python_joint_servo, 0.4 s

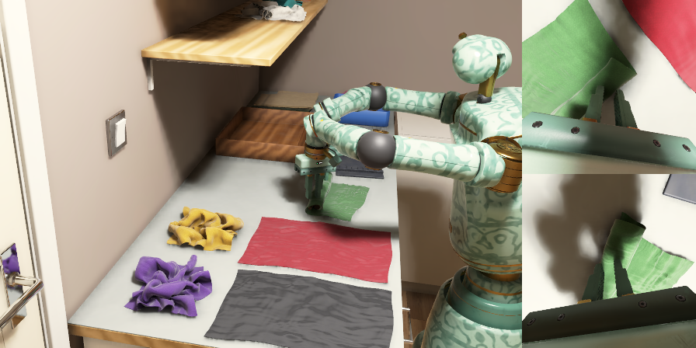R joints 106 18 -89 85 126 -111 -18, 561 -56 43, 1 0 -100, -86 -51 -1, 18. L joints 115 19 -102 84 130 -99 34, 573 78 43, 0 1 -100, 86 52 1, 19. Torso joints 194. Base. Camera 466 1579 740, 16 -91 -39, -98 -19 3
right.servo_j([1.857, 0.313, -1.559, 1.487, 2.205, -1.935, -0.306])
right.gripper.move(0.018)
left.servo_j([2.008, 0.337, -1.782, 1.460, 2.273, -1.733, 0.598])
left.gripper.move(0.019)
torso.move(0.194)
base.move(0.000, 0.000, 0.000)

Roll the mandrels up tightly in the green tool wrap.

right.servo_j([1.854, 0.315, -1.559, 1.490, 2.200, -1.932, -0.306])
left.servo_j([2.000, 0.336, -1.783, 1.459, 2.264, -1.727, 0.596])
